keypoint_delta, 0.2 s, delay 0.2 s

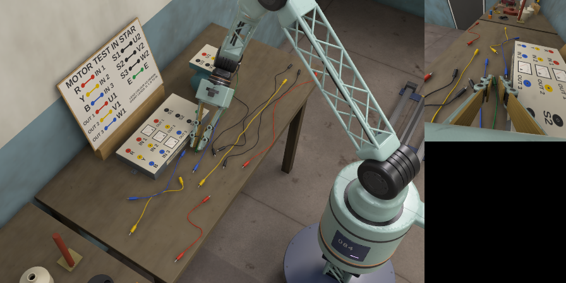R -64 1454 1142, -33 67 -66, -89 0 45, 18. Base. Camera 2281, 0 78 62, 100 1 0

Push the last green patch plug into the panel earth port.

R500500499483501509516501492 B500500500
